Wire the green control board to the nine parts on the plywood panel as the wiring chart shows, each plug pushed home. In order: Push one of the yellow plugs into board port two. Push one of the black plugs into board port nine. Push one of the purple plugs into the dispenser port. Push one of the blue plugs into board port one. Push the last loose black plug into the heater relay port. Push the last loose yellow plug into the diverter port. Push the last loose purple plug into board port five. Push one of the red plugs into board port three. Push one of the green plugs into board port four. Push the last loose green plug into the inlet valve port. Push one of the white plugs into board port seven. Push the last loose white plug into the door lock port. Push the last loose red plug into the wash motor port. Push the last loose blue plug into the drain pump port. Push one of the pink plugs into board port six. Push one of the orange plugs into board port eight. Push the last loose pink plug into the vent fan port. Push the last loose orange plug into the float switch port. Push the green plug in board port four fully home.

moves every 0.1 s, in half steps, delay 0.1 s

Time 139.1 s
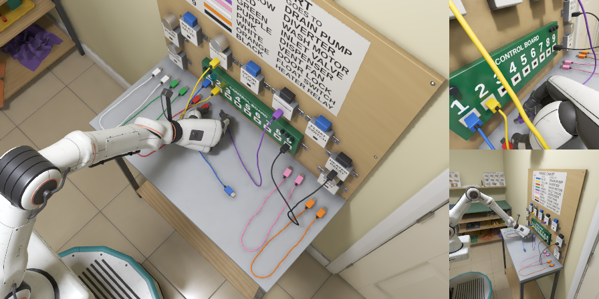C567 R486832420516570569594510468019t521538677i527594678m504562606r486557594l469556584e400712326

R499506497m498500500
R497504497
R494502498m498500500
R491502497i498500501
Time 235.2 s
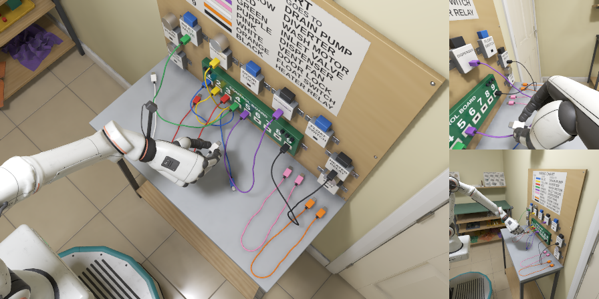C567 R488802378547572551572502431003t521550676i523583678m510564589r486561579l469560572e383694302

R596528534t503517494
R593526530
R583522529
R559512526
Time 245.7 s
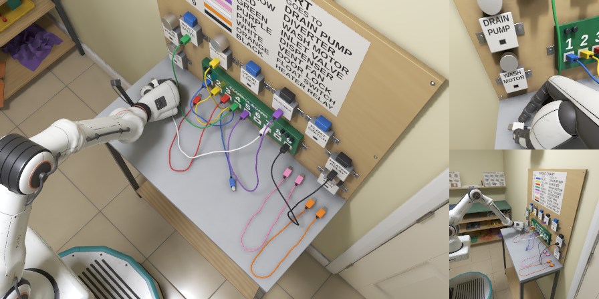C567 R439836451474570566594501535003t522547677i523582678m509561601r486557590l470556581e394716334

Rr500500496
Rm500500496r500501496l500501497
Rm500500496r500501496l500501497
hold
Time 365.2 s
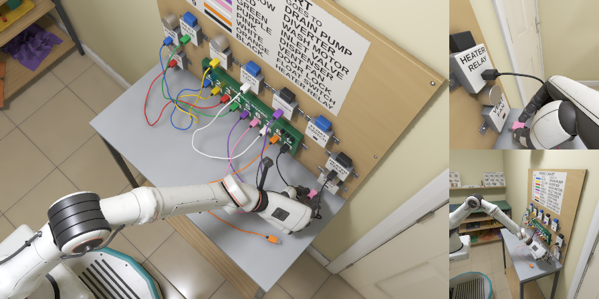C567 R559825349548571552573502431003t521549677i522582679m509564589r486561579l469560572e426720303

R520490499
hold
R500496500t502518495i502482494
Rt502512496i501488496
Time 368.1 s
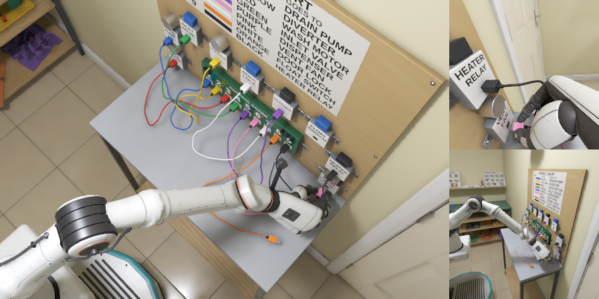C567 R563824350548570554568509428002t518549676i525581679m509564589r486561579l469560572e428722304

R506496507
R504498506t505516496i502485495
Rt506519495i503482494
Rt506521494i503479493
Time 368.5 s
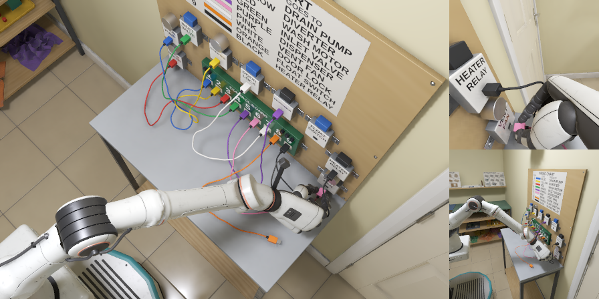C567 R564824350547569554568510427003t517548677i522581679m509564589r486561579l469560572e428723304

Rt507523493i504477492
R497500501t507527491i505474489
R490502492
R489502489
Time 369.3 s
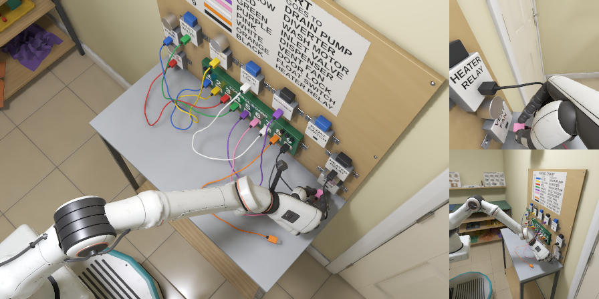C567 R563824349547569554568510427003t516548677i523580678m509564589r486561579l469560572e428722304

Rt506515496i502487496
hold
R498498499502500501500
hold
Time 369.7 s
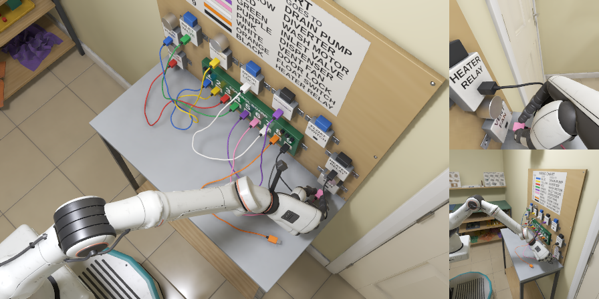C567 R563824349547569554568510428004t519548677i523581679m509564588r486561579l469560572e428722304

R501496498506504507500
R503496499511508511500
R502496501508506507500t504517495i503484494m500500501
R501498503503502503500t504520494i503481493
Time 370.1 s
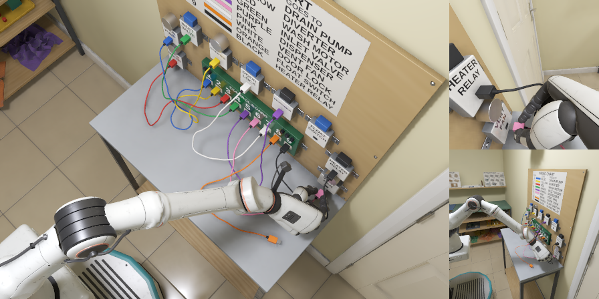C567 R563824349546568556565518426004t519548677i523581679m509564588r486561579l469560572e428722303

R504498506t504519495i503483494
R507498509t503515496i502487496
hold
R502498507t504517495i502484495
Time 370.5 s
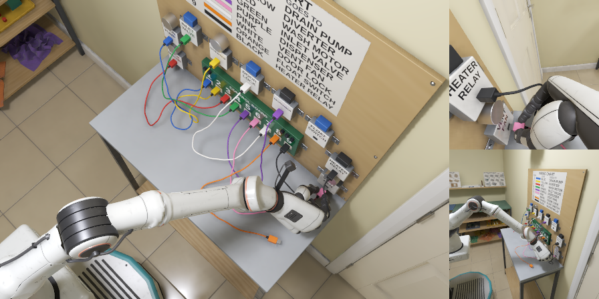C567 R564824350546569556564519425003t518548677i523581679m509564589r486561579l469560572e429723304

Rt505519495i503481494
Rt505522494i503479493
Rt506524492i504477491
Rt506528491i504473490
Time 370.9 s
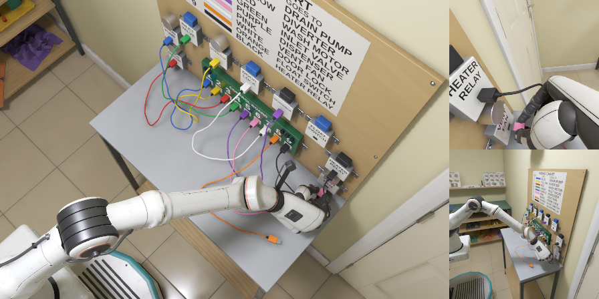C567 R564824350546569556564519425003t517549677i522581679m509564589r486561579l469560572e429723304

R497500501
R493502495
R493498495502500501500i505473489
R496494499t506523493i504477492
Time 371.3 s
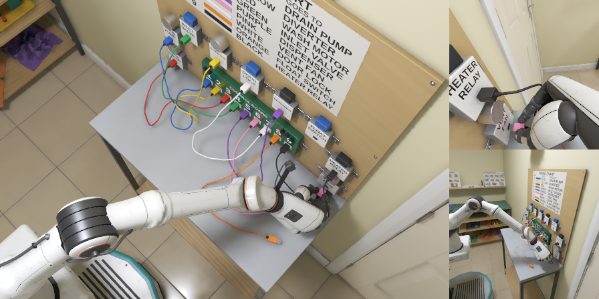C567 R564824350546569557564519426002t517549677i522581679m509564589r486561579l469560572e429723304

R500492504t505516496i503485495m500500499
R505496508t505516496
R505496508
Rt506520495i503482494
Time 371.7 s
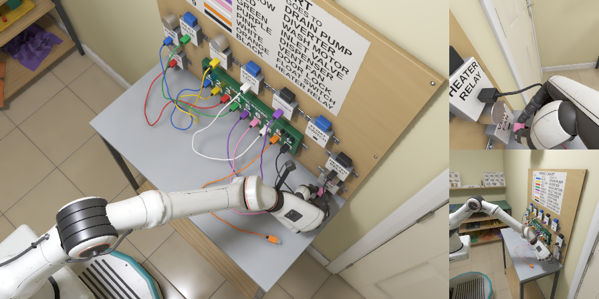C567 R564823350546569557564519425003t517548677i523580679m509564588r486561579l469560572e429723304

Rt507522494i503480493m500500501
Rt507525493i503478492
Rt507527491i503475490
Rt508529490i504473489
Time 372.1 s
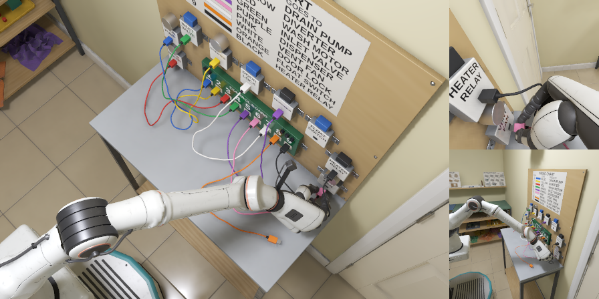C567 R564823350545569557564519425002t516548677i524580679m509564589r486561579l469560572e429723304

R498500499
R488502491
R486500491
R490498492
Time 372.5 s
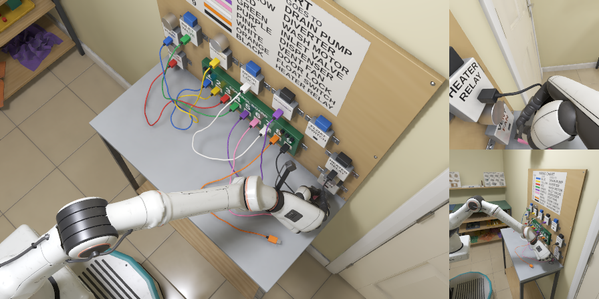C567 R564824350545569557564519426000t518558675i526571676m509564589r486561579l469560572e428722303

Rt503497502i497504502m499498516r500496515l501496513
Rt503500502i497501502
Ri498500501
Rt503504500i500496499r500500503
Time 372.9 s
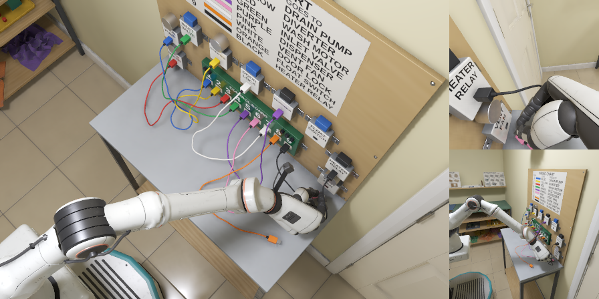C567 R563824349545568557564519426000t518556676i524574678m509561602r486557591l469556582e428722303

Rt502506500m500500501
hold
R496498500500502500500t502500499i499504500
R489502502496510499500t502493499i499509500
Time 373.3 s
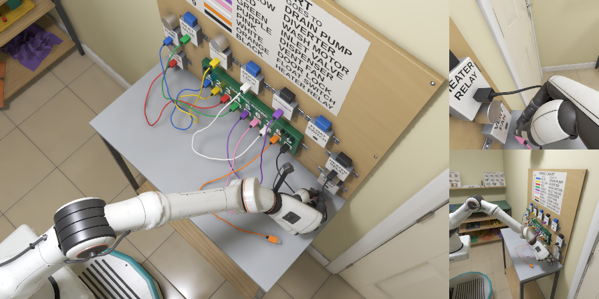C567 R563824349545568557564519426000t519557678i523574678m509562605r486557594l469556585e428722303

R482508504493520495500t502487499i498514500
R478510507491526495500t501485500i498517501
R479512509491528495500i499511500
R482514513491530495500
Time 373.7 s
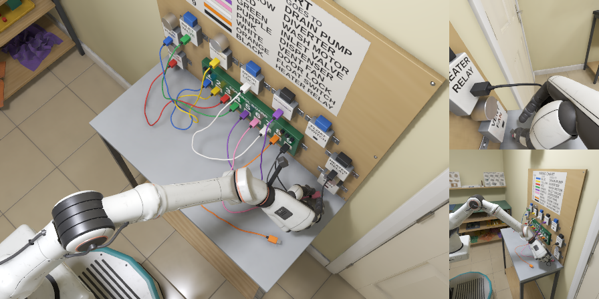C567 R560826349555570546552514416010t521544677i522589679m509562606r486557594l469556585e426723309

R486520516491530497500
R489520519491526497500t500499500
R492516516493522497500
R495508509496514499500
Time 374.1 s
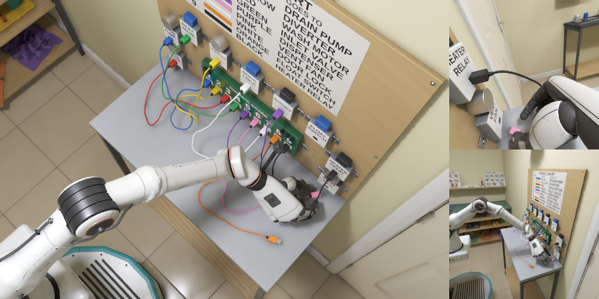C567 R557830352565570529534507406014t521541677i522592678m509562606r486557594l469556585e427731318

R497502503
hold
hold
R509506503496500499500
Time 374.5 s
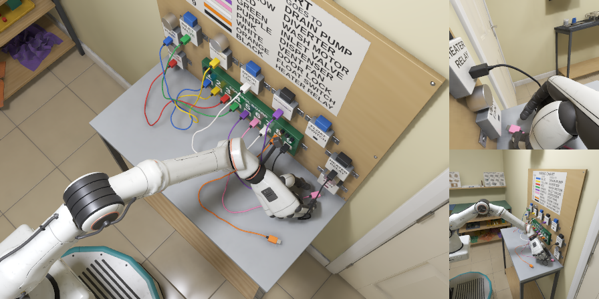C567 R557831353566571525530506405015t521541677i522592678m509562606r486557594l469556585e428732319

R521512508495500496500
R517516506495500496500
R506514502
R500514500
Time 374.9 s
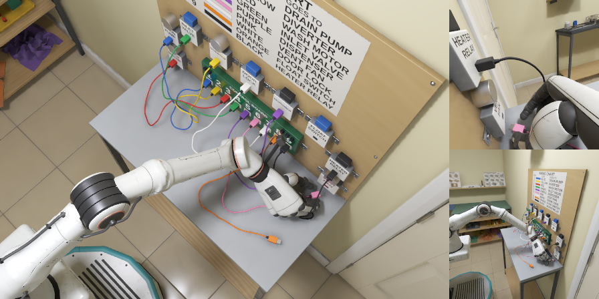C567 R560834354567570523530502405015t521541677i522592678m509562606r486557594l469556585e430738321

R500514500
hold
R498502499
hold
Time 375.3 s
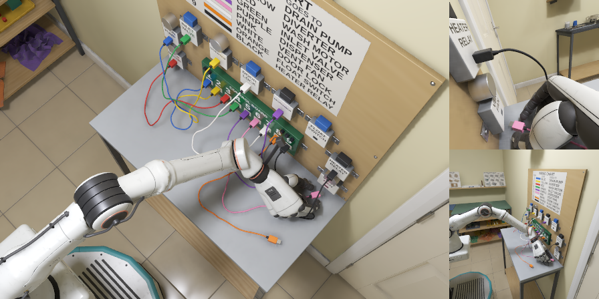C567 R561836354567570523530502405015t521541677i522592678m509562606r486557594l469556585e431739322

hold
R501500498t500503500i500497500
Rt500505500i500495500
Rt500505500i500495500
R498500499t500505500i500494500
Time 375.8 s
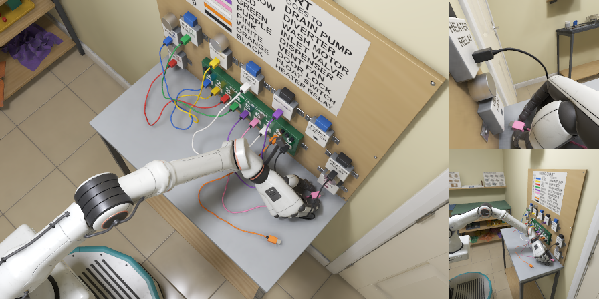C567 R561837354567570523530502405009t522545677i522588678m509562605r486557594l469556585e431740321

Rt499504500i500494500
Rt499504500i500494500
Rt499501499i500498499
Rt500508498i501492498m500500499r500500498l501500499
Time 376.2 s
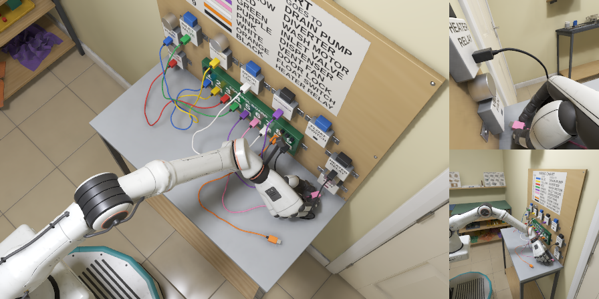C567 R561836354568570523530502405004t522547677i522584679m509562605r486557594l469556585e431740322

Rt500514496i502486495m500499495r500500496l501500496
Rt501518495i503483494r500500496
Rm500500495r500500496l501501496
Ri503484495m500500495r500500496l501501496
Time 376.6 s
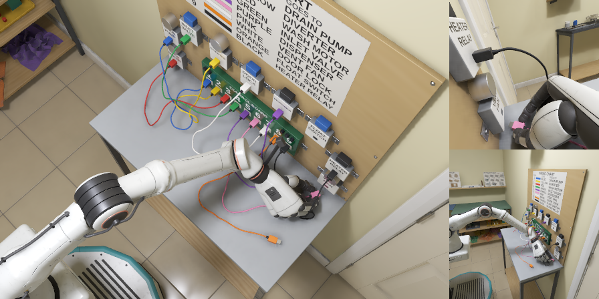C567 R561837354568570523530502405002t522548677i523582678m509561601r486557590l470556581e431740322

R499498497t501518494i503482494r500500496
R492488488500498500500t501520494i503481494m500500496r500501496l500501497
R484476479500494500500t501518495i502483494m500500496r500501496l500501497
R485466477500482500500t501515496i502485495m500500496r500501496l500501497
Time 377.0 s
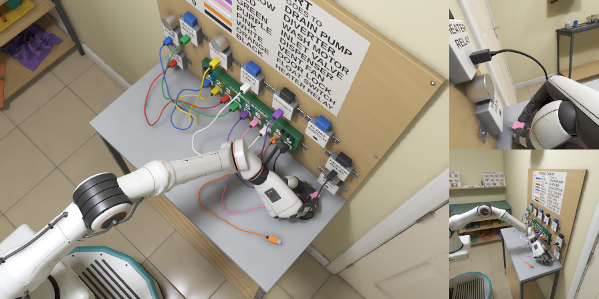C567 R560836352567570524531502405002t521549676i523582679m509562596r486557585l470557577e430738321

R492468480500472500500t502517495i503483494m500500496r500501496l500501497
R499470480499468502500t502519494i503481493m500501496l500501497
R500472483501468503500t502520494i503480493r499502498
R506472485502468501500m500501497l500501499
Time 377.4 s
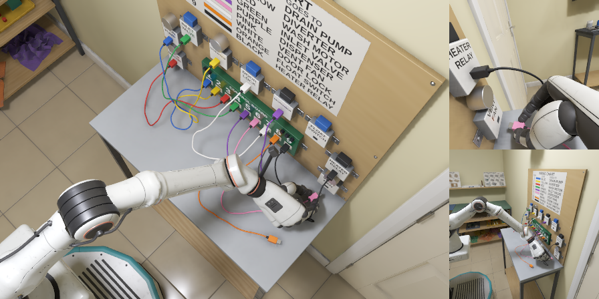C567 R558829349561571536550502413002t521549677i523582678m509563591r486558581l469559573e427727313

R509472486500468500500m500501498r499502499
R515476495500474500500
R519482505500482500500
R514488507
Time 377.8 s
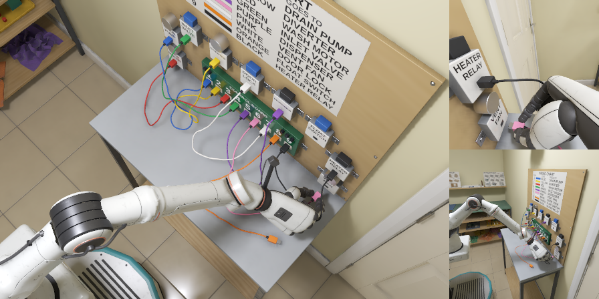C567 R561824348552571548567502425003t521549677i522582679m509564589r486560580l469560573e426721306

R504492501500498500500
Rt502518495i503482494r500501499
R498496499t501512497i502487496l500500499
Rt502510498i502490497
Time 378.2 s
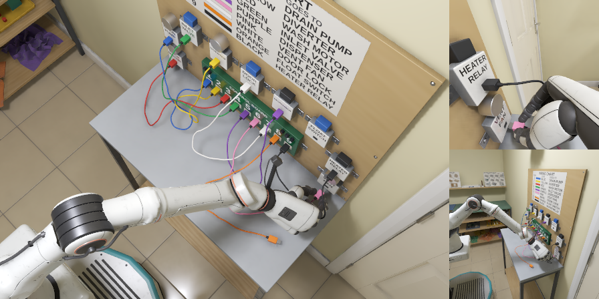C567 R562823349550571549568502427003t521549677i522582679m509564589r486561580l469560573e427721305

R499498502t502512497i502488496
R503496503502498501500t502513496i502487496l501500500
R507496505502496501500
R505496504
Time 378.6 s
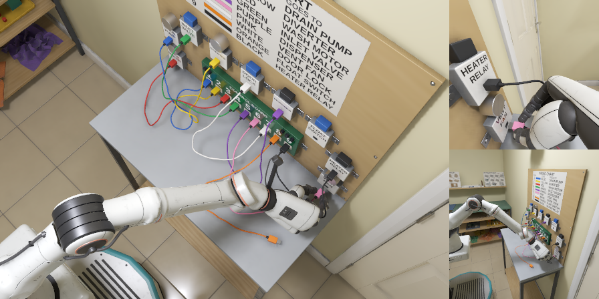C567 R563823350550571550569503428003t521548677i523582679m509564589r486561579l469560572e427722305

R503498503
R502498505
R502498505
R501498503
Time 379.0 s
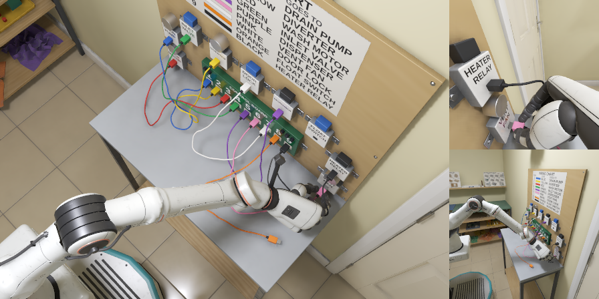C567 R564823351549571551569503428003t521548677i523582679m509564589r486561579l469560572e428723305

Rt501514496i502486495
Rt502517495i503483494
Rt502519494i503481493
R501498503t503523493i504478492
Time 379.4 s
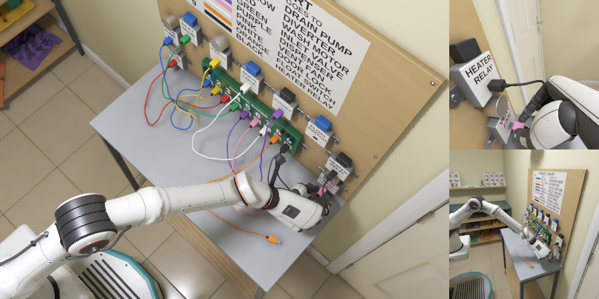C567 R564823351549571551569503428003t520549677i523582679m509564589r486561579l469560572e428723305

R506498507501502503500t503525492i504476491
R509498510502502505500t504526491i505474490
R507498511502502505500
R503498510503502503500i504474490
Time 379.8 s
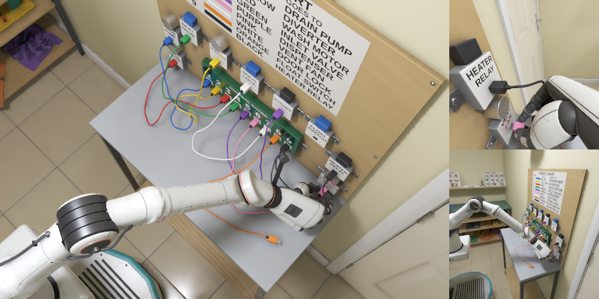C567 R565823352548572551568506427002t519550676i524582679m509564589r486561579l469560572e429724306

R504500512503506503500
R507500515503510503500
R506500517505510504500
R506502519505508504500
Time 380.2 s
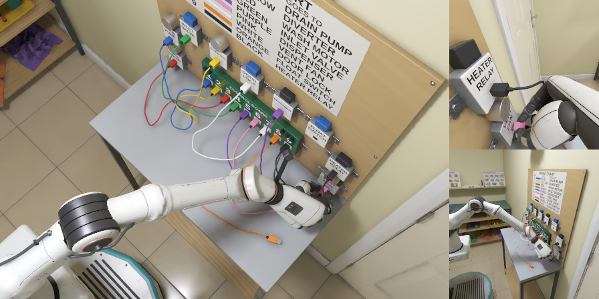C567 R566823352549572550563510423001t517551676i523583679m509564589r486561579l469560572e429725307

R507504522503506503500
R504504518502504501500
R503502514
hold
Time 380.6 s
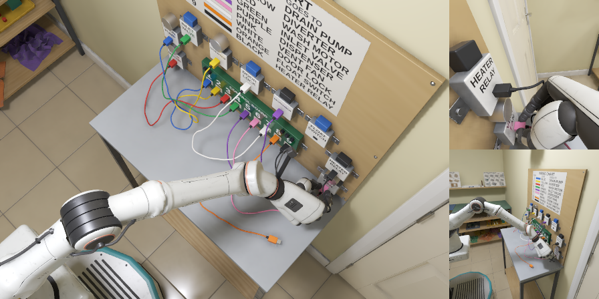C567 R566823354550572549560512421001t517551676i523583679m509564589r486561579l469560572e429726308

hold
R500500504t507522493i504475491m500500501l500500501
R496498499500500500500t506512496i502486494m500501504r500498505l501498504
R496498499t505497500i500501498m500496509l502495506
R496496499t504491501i499509499m500499510r500497511l501497510
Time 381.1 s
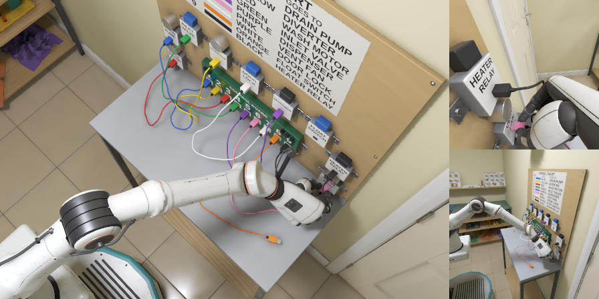C567 R566823353550572549560512421002t518550676i523584679m509564591r486560582l469558574e429726308

R487486489t504489501i499509500r500499506l501498508
R475472480i498509500m500500503
R458462480498498495500t500497500i499503500m500500503r500500503l501500503
R442456483493496491500m500500503
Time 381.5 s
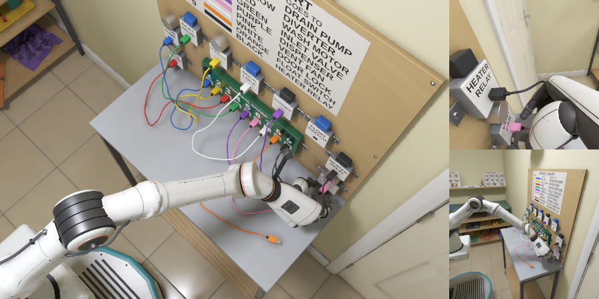C567 R563819351550571549560512421017t522540677i521593678m509562600r486558590l470555583e427722307

R424452480493500491500i500498500m499500503r500500503
R414452472494504493500m499500503r500499502
R407454463497510497500
R407460457498514499500m500500502
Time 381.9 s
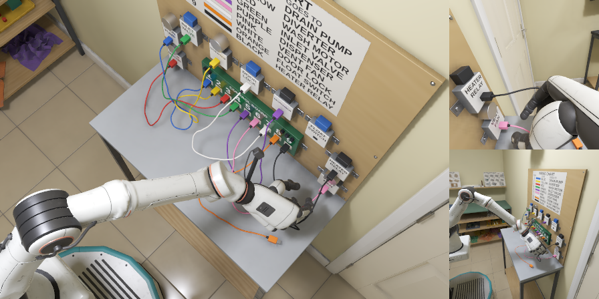C567 R543808344557570544558504419016t522540677i521593678m509562604r486557593l470555585e410706302

R416474456499522502500
R424490457499530502500
R437502462499532502500
R449510466499534502500
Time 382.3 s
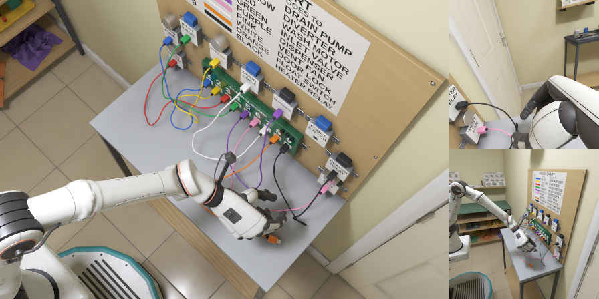C567 R528804335563570534544504410015t522540677i521592678m509561605r486557594l470555585e401700299

R460516470499536504500
R466520472499538502500
R469524476499538502500
R476526478497536501500i501500500m499500501
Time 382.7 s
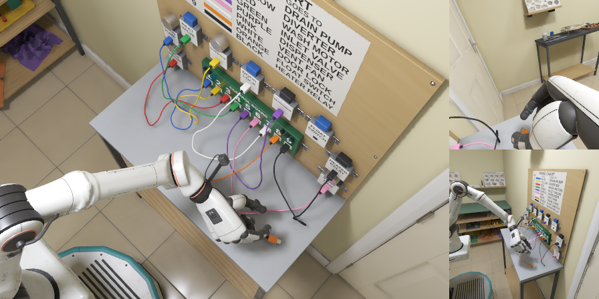C567 R520808328570570516518504402015t522540677i521592678m509561605r486557594l470555585e400700302

R483530483497536501500
R492534488499536502500
R500542494499536502500
R508546496500536500500
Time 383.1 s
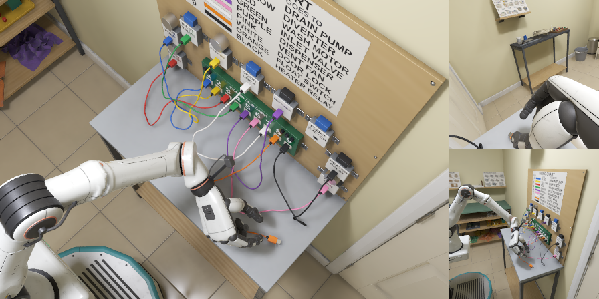C567 R517816323571571494488504401015t522540677i523592678m508561606r486557594l470555585e408709311

R513550500500536500500
R515552499500534500500
R520554499500526500500
R522546498500518500500
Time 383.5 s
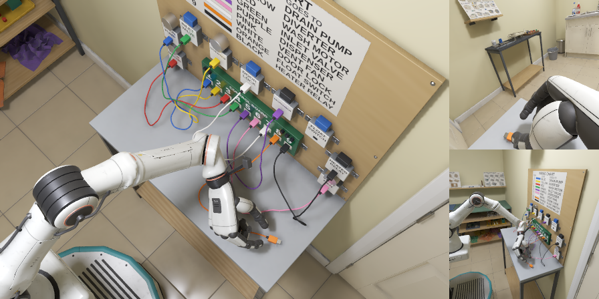C567 R520826323567571478466504406015t522540677i523592678m508561606r486557594l470555585e417720318

R513528499
Rm499501500
hold
hold
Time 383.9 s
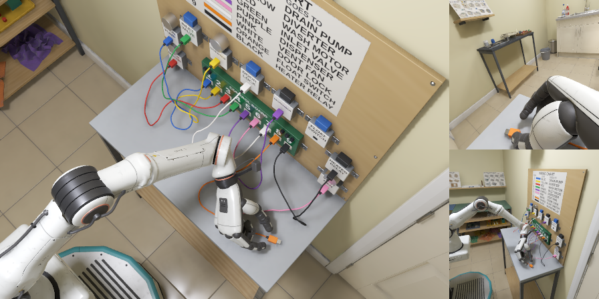C567 R523831322566571474460504408016t522540677i523592678m508562606r486557594l470555585e423728321

R513506500500498500500i501500500m499500500
R523512500498496499500
R520516499m498500500
R506514500i501500500
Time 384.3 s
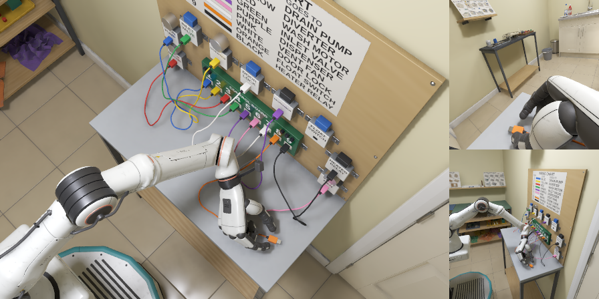C567 R526833322566570475462503408016t522540677i524592678m507562606r486557594l470555585e425731322

R500514500i501500500
R498514499i501500500m499500500
R499510497i501500500
Rm499500500
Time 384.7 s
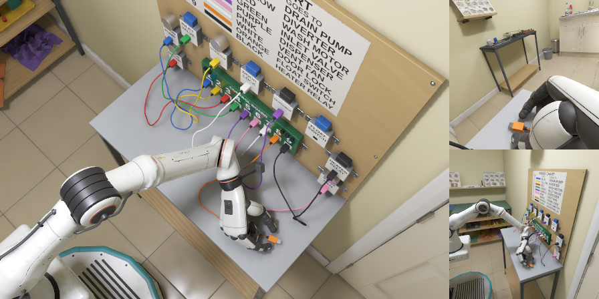C567 R526837323567570475462503408016t522540677i526592678m505562606r486557594l470555585e426733322

Rm499500500
Rm499500500
Rt500503500
Rt500505500i500499500
hold
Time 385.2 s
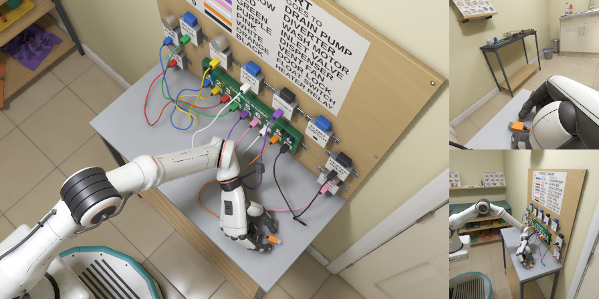C567 R527837322567570475462503408013t522543677i527591678m505562606r486557594l470555585e426733322

Rt500504500i500499500m499500500
Rt499504500i500499500
Rt499504500m498500500
Rt500504500i501499500
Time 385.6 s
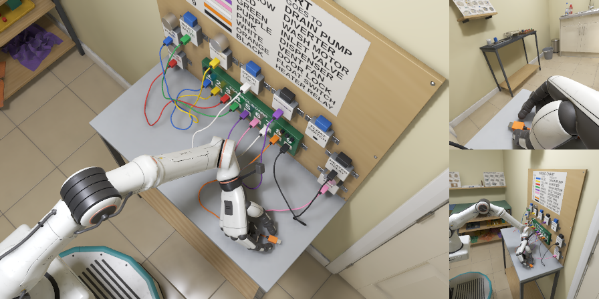C567 R527837322567570475462503408007t521548677i528590678m504562605r486557594l470555585e426733322

Rt500504500
Rt500504500i501499500m498500500
Rt500504500i500503500
Rt500504500i500505500
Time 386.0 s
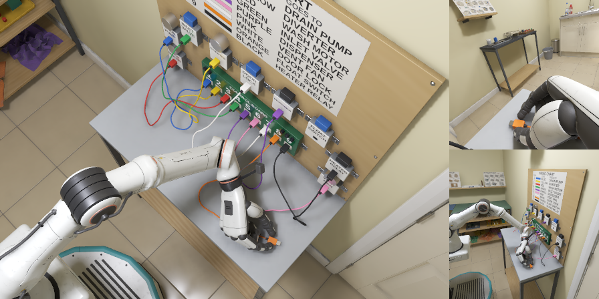C567 R527837322567570475462503408003t521552677i529589678m502562605r486557594l470555585e426733322

Rt500504500i498505500m501500500
Rt500504500i497505500m502500500
Rt500504500i496505500m502500500
Rt500500499i496504500m502500500
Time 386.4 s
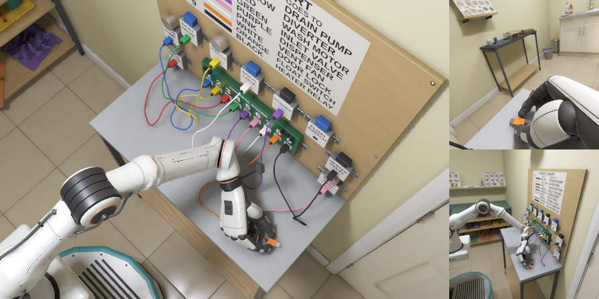C567 R527837322567570475462503408001t522557677i527596678m504562605r486557594l470555585e426733322

Rt500504498i497497499m502500499r500500499l500500499
Rt500501500i497501500m502500500r500501500l500501500
Ri498498500l500500501
Rt500497500i498501500m501500501r500500501l500500501
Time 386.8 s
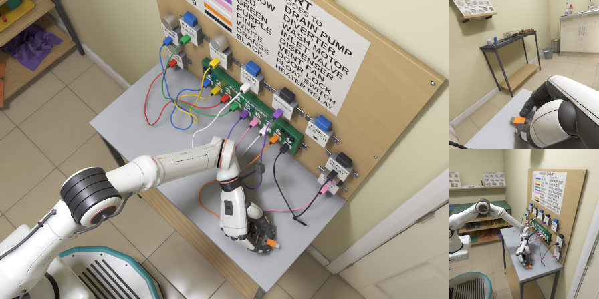C567 R527837322567570475462503408000t522558676i524597678m506561604r486557593l470556584e426733322

Rt500505498i499493499m501500498r500500498l500500498
Rt501511496i500487497m501500495r500500496l501500496
Rt501513496i501486497r500500496l501501496
Rm501500495r500500496l501501496
